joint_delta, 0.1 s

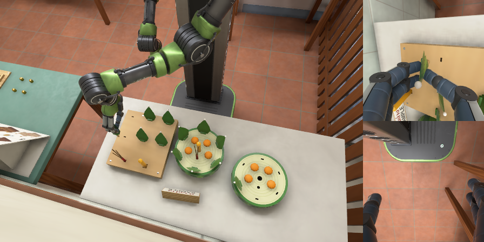R joints -6 -49 110 0 -102 1, 33 -226 742, -1 0 -100, 100 10 -1, 126, tips 0 -75 146, 12 74 147, -12 74 147. L joints -47 36 62 11 -109 43, 519 -221 937, 42 -7 -91, -90 8 -42, 0, tips 0 7 144, 12 -10 147, -12 -9 146. Torso joints 697. Base. Camera 774 187 1713, -39 -19 -90, -25 96 -9

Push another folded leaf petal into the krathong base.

R499500500501500501500i500500500m500500500 L540542505463471303500t500476486i500524488m500519490 B500500500
